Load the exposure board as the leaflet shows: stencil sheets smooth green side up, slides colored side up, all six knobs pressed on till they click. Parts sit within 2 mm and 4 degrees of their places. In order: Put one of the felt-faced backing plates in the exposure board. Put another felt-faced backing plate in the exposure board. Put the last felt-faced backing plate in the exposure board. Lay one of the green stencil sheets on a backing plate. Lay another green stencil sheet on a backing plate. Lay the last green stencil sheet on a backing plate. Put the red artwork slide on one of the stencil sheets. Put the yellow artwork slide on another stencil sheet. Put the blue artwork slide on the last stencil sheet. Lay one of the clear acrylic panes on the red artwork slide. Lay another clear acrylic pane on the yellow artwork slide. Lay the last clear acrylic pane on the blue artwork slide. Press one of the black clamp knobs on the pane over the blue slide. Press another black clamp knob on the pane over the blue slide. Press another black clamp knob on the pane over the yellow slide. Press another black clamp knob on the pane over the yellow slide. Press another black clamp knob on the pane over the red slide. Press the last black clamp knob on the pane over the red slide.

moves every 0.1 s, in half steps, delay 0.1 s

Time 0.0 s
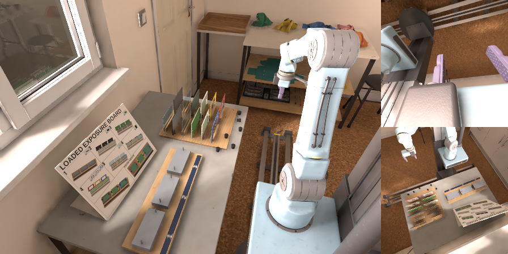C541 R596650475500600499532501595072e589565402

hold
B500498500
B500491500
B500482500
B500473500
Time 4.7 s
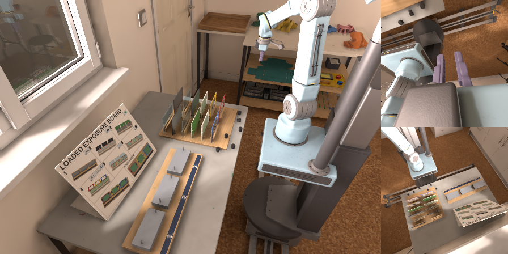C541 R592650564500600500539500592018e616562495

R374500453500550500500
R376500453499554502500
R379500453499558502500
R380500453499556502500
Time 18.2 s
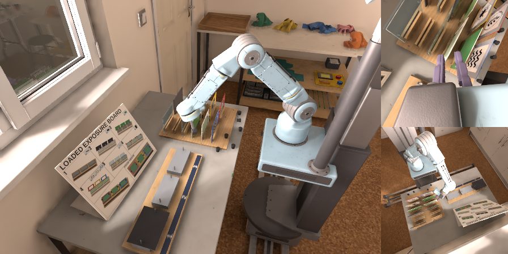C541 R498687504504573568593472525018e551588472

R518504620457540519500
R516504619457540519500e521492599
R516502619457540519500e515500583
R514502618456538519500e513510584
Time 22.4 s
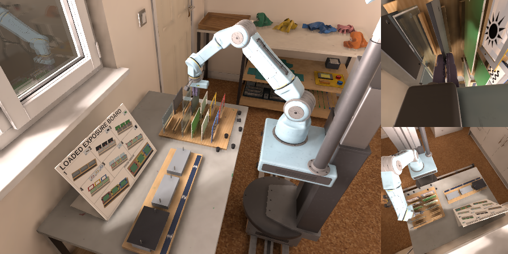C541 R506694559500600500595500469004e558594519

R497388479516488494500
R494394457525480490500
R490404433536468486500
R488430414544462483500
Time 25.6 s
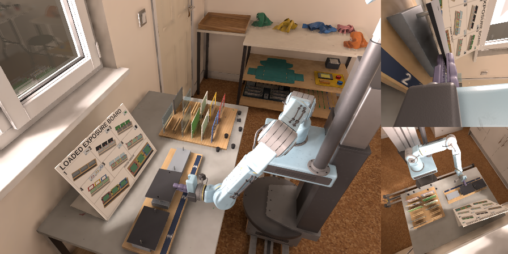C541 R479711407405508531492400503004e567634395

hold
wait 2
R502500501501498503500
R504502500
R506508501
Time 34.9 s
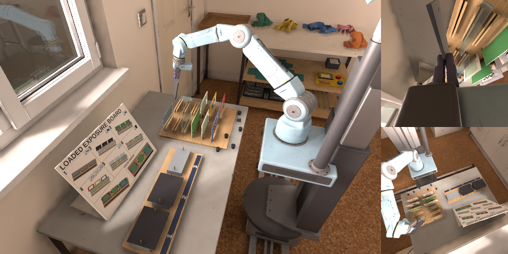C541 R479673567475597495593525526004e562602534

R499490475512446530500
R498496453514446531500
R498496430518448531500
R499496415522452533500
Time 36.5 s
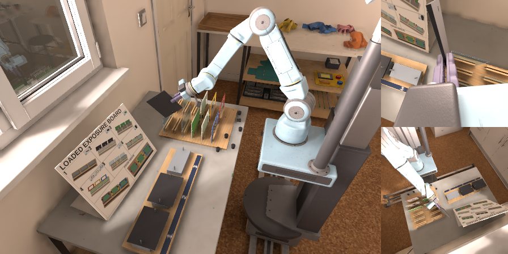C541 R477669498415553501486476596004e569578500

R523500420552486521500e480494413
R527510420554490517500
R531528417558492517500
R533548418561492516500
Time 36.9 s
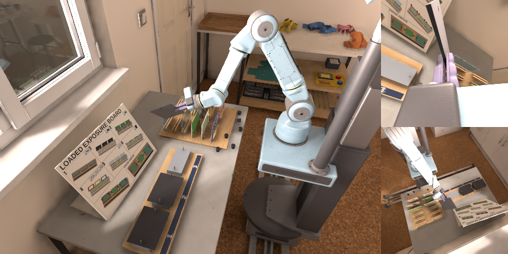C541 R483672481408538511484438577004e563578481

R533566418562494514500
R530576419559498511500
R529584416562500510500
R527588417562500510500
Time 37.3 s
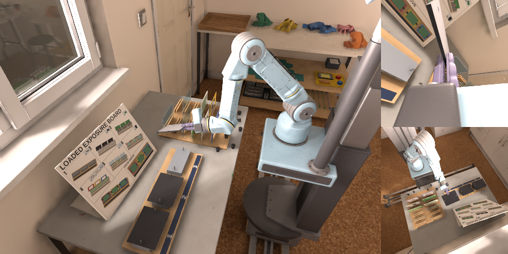C541 R490687463405522523488409539004e547595458

R520590425556502507500
R513586440547504505500e469616390
R510574460530502503500e480596426
R506562478517500502500e485574453
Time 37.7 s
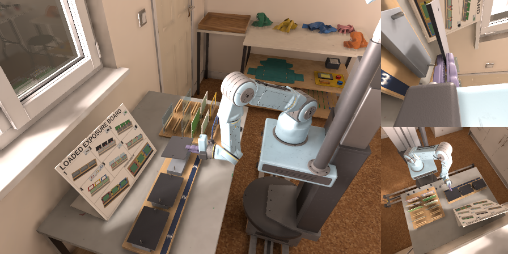C541 R493703451405510530492401507004e540614437

R502536492
R499516497
R500506500
hold
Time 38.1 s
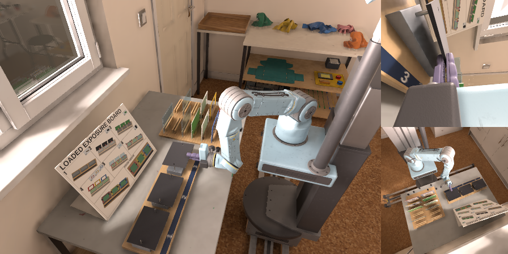C541 R494710449405508530492400502004e538625431

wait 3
R500500500500502500500
R501502498
R499508497
R499516497500502500500
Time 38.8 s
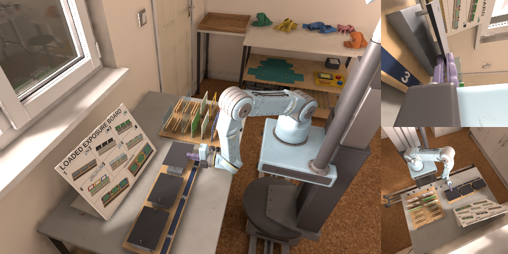C541 R494711449405508531492400503004e538625430

R500520500
R502524501
R500524500
R500522500
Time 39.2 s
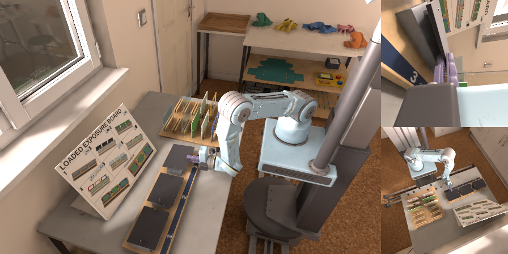C541 R494715449405508531492400503004e537629429

R500514500
hold
R500502500
hold
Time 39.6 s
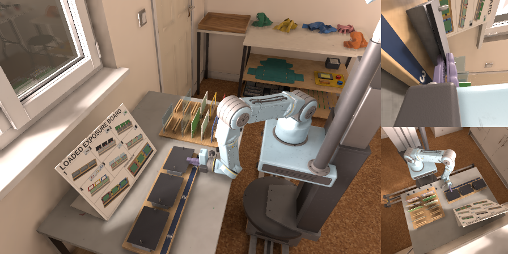C541 R494718449405508531492400503004e537632428

hold
hold
R500500500500500500512
hold
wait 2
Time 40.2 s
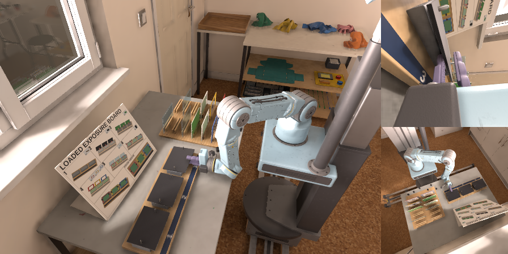C541 R494718449405508531492400503018e537632428

hold
R503502499
R511504496
R523506493e507508486
R531506491e509508482
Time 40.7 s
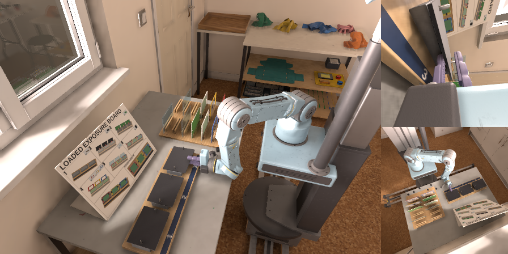C541 R496719448405508531492400503018e538633426

R532504489
R527486491497498496500
R513456495491494491500
R504430500485492484500
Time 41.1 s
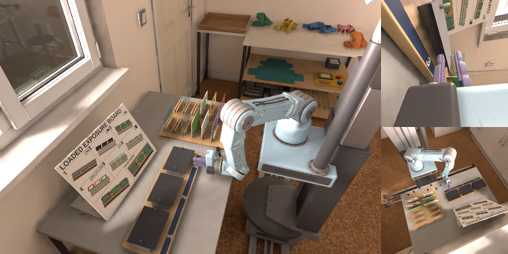C541 R501717446405511530490401504018e540632423

R501416498480488477500e516366596
R500414496478484472500e530358617
R499418497479484470500e550364617
R502422496480484468500e567376614
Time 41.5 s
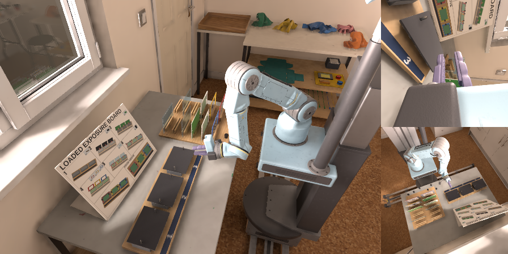C541 R502699445407531518472406517018e544606441

R503436499481482466500e570394612
R505456504483482465500e567420597
R506476514485482462500
R511490537488484461500
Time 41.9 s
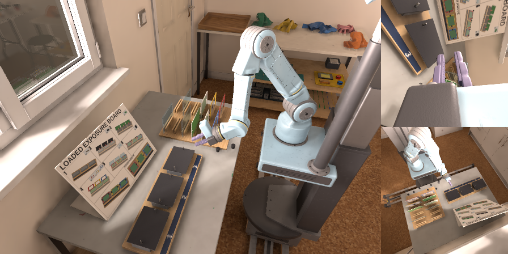C541 R503687446416555501447419524018e558583464

R517502561491488458500
R521506586495492455500
R525506605498494454500
R528506611499498455500
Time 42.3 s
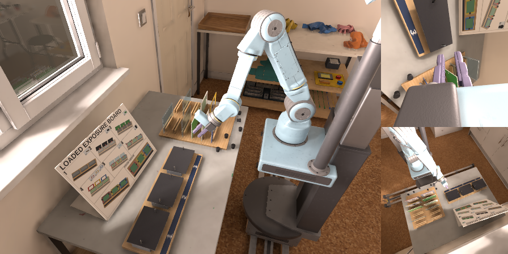C541 R507687463441580491420443522018e572574483

R528506616502502454500
R529504614505504453500
R531504619506508450500
R529506619506512450500
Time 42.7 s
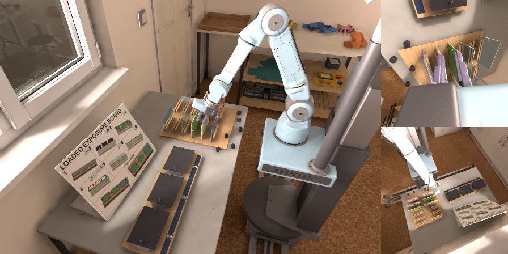C541 R513688485467594494408469522018e575572488

R527510604506512456500
R522518584507512463500e461522503
R515530556505508476500e457524502
R507536528503504488500
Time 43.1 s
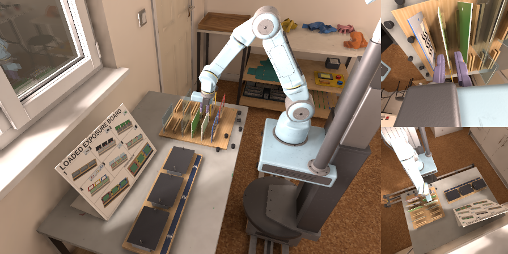C541 R519691506496600499405497530018e570575489

R502528510503502495500
R499516502501502498500
hold
R500502500
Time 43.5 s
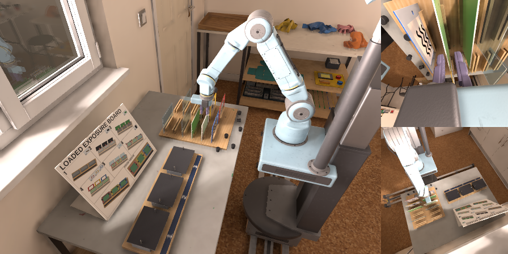C541 R519696509500600500405500531018e564579490

R501502498
hold
hold
R501502498
R501508498
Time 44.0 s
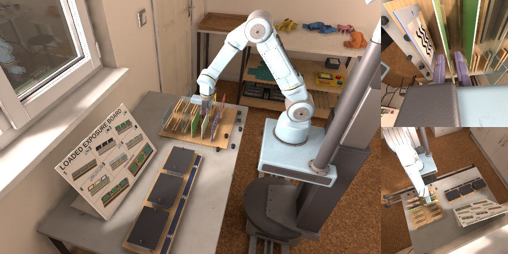C541 R519696508500600500405500531018e564579490

R501516498
R501524498
R500528500
R498528499
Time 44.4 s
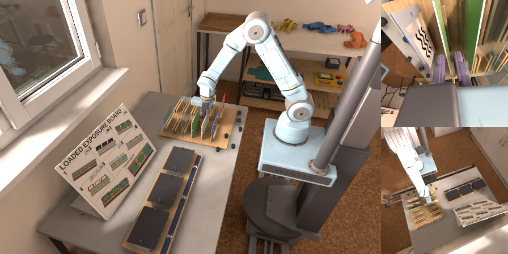C541 R520700508500600500405500531018e561581491

R497520501
R497510501
hold
hold
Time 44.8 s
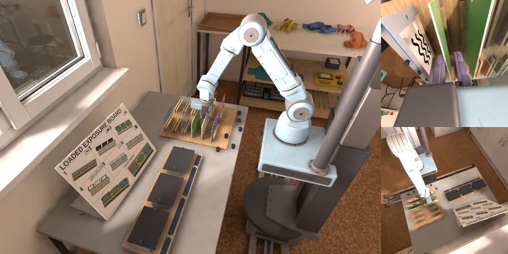C541 R519704508500600500405500531018e559583492

hold
R500500500500500500482
hold
hold
hold
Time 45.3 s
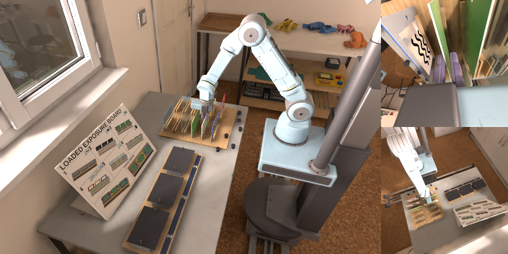C541 R519704508500600500405500531004e559583492

hold
hold
R500494500
R500484500
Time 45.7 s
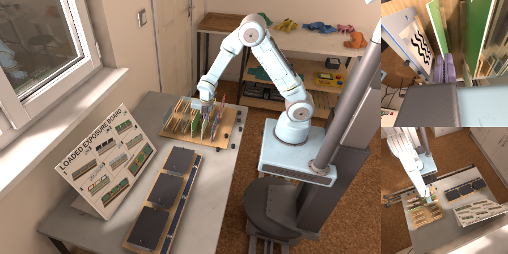C541 R519703508500600500405500531001e559583492

R500458500
R498424499
R496400489
R492390474
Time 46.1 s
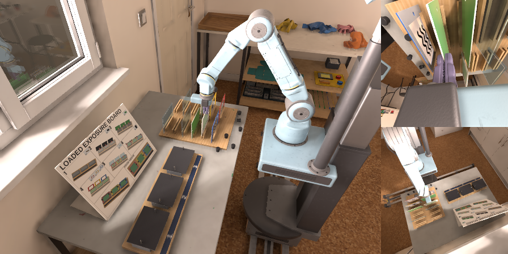C541 R519691508499600500405499531001e565578490

R482396449505502504500
R471406417509504509500
R465434399515508514500
R460466394520510519500
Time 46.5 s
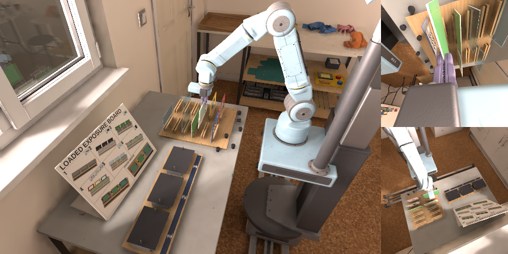C541 R513669492493600507406491534001e581569478

R461488397522510524500
R462496399524508525500
R463498402524506525500
R463498402524506525500
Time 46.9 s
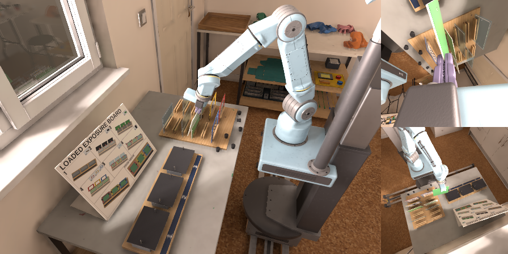C541 R506667473479595523411472536001e582569467

R460498394525506527500e487522421
R456496383525502530500
R453496375526500533500
R453498371526498535500
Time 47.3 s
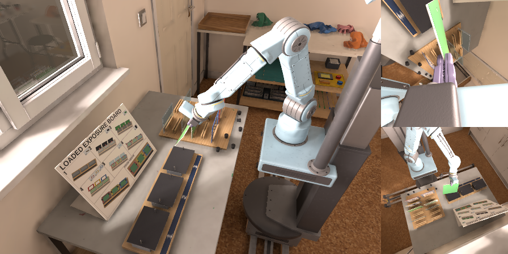C541 R495666446459581542422445530001e579576444

R452506368523494535500
R452518370518490536500
R450538369515488538500
R451558367512486539500
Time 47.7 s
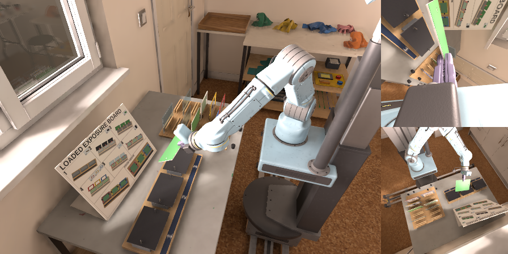C541 R485670417437560549439422516001e577591419

R452574366508482539500
R453580371505482540500
R457580382501482538500
R459580383500482538500
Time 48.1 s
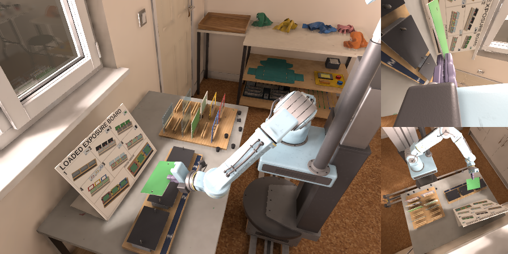C541 R475686389417536542463407505001e577619396

R462580391499484535500
R464586400498486532500
R474578430497488525500
R483568461498492517500
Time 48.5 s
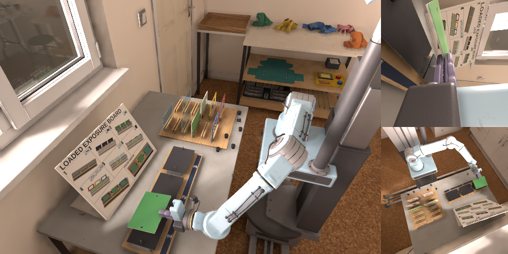C541 R468703368407516532485401504001e574651387

R490546484
R495526497
R498508504
R498506504
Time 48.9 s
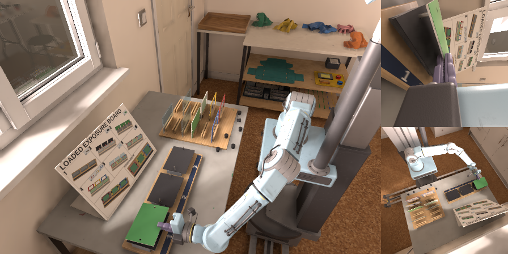C541 R467710365406512531488401504001e573659387

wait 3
R499500502
hold
R498504504
R498510504498502499500
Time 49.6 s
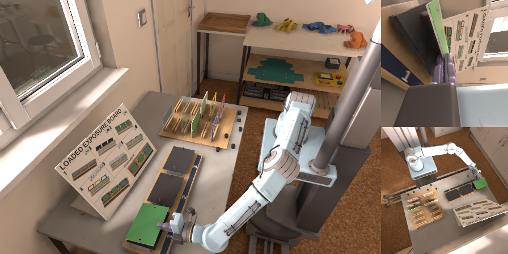C541 R466710366406512531488401504001e572660387

R499516502
R500516500
R500516500
R500516500
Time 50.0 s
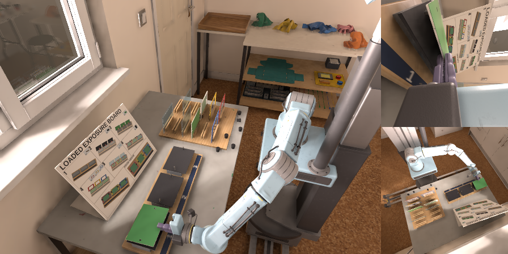C541 R466713366406513532488401505001e572662387

R499512502
hold
hold
hold
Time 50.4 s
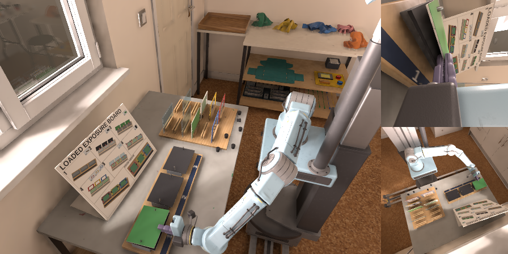C541 R466715366406513531488401505001e572664388

R499500502501500498512
hold
hold
hold
